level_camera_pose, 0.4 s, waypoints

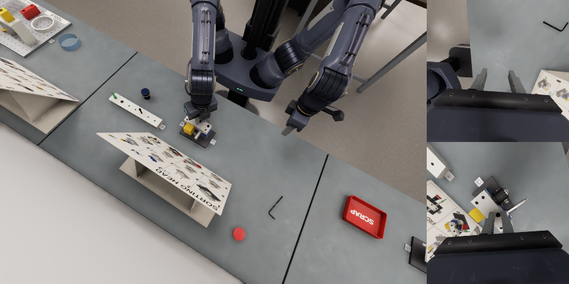R 7 681 380, 0 100 0, 89 0 45, 16. L 319 591 318, 0 100 0, -50 0 -86, 48. Base. Camera 1648, 8 92 39, 100 -9 0
R502670345500600500589500545016 L580648330500600500450500414048 B500500500

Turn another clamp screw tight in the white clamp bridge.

R502670345501600500513500599016 L580648330500600500449500414047 B500501500
